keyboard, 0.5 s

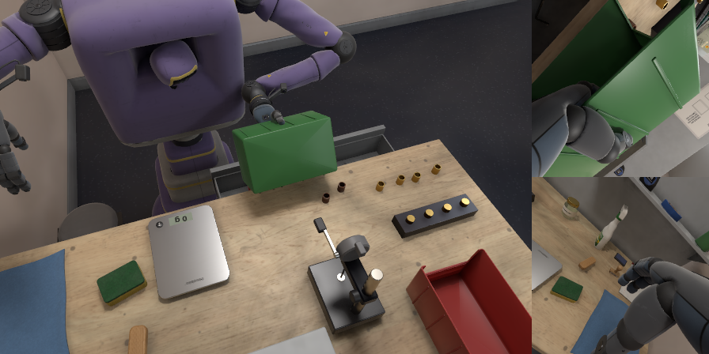R -458 525 422, -1 100 0, 31 0 -95, 83, tips 17 -11 104, 26 92 107, 7 92 107. L 34 672 661, 24 -67 -70, -21 -74 64, 0, tips 17 -32 104, 26 -45 105, 7 -45 105. Camera 848, -1 80 60, 100 1 0

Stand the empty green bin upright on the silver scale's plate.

L> d8 r47 s15 k2 q2 j9
